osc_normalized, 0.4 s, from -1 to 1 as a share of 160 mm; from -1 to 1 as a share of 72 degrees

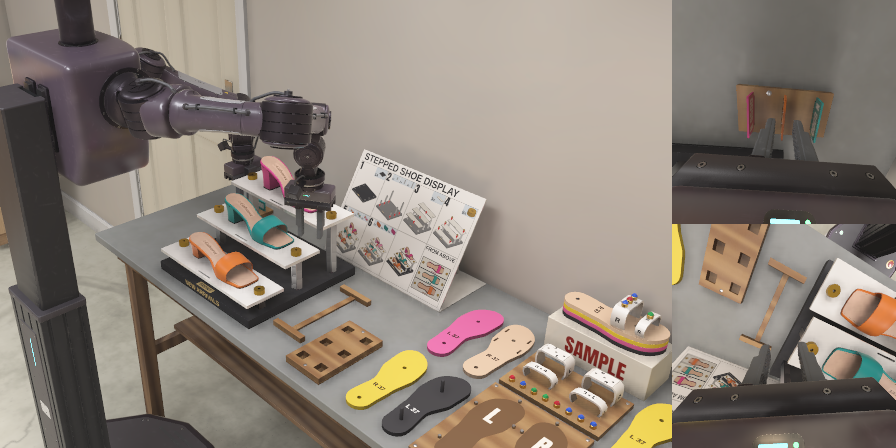R 407 -328 218, 0 0 -100, -51 86 0, 36. L 587 172 65, 0 0 -100, 100 0 0, 22. Base. Camera -653 -1532 1106, 61 64 -48, 73 -69 1

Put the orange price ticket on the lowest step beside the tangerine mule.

[0.000, 0.000, 0.000, 0.000, 0.000, 0.000, 0.35, 0.001, 0.001, -0.071, 0.000, 0.000, 0.000, 0.59, 0.000, 0.000, 0.000]
